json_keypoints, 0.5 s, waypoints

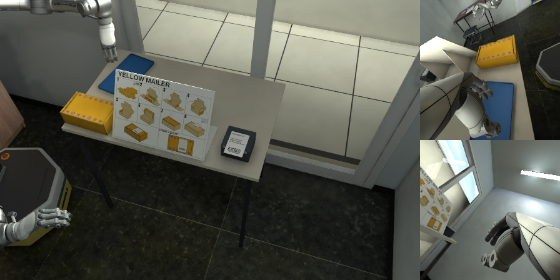R 633 -527 885, 86 17 -47, 46 9 88, 27, tips 15 29 134, 25 73 136, 7 73 135, -11 73 132. L 666 299 934, -7 25 -96, -22 94 26, 59, tips 12 -13 134, 25 -88 136, 7 -89 135, -12 -89 131. Base. Camera 1142 -1117 2090, 0 61 -79, 100 -1 -1
{"right": {"points": [529.3, -547.9, 941.6, 622.1, -529.6, 864.0, 644.1, -525.3, 905.8], "thumb": [15.0, 29.0, 133.9], "index": [24.7, 72.7, 135.6], "middle": [6.8, 72.7, 135.2], "ring": [-11.4, 73.0, 131.7]}, "left": {"points": [674.4, 268.3, 1049.6, 657.6, 336.0, 944.2, 674.9, 261.5, 923.4], "thumb": [12.4, -13.0, 134.0], "index": [25.0, -88.3, 135.7], "middle": [6.7, -88.8, 135.0], "ring": [-11.5, -89.3, 131.1]}, "base": [0.0, 0.0, 0.000]}

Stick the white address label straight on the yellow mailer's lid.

{"right": {"points": [529.4, -548.5, 941.4, 622.2, -529.9, 863.9, 644.1, -525.6, 905.6], "thumb": [15.2, 28.4, 134.1], "index": [24.5, 72.1, 135.3], "middle": [6.8, 72.8, 135.2], "ring": [-11.4, 73.7, 131.6]}, "left": {"points": [674.5, 267.9, 1049.6, 657.7, 335.5, 944.2, 674.9, 261.5, 923.4], "thumb": [12.6, -13.5, 134.0], "index": [25.0, -88.2, 135.9], "middle": [6.7, -88.4, 135.3]}, "base": [10.5, -101.7, 0.131]}
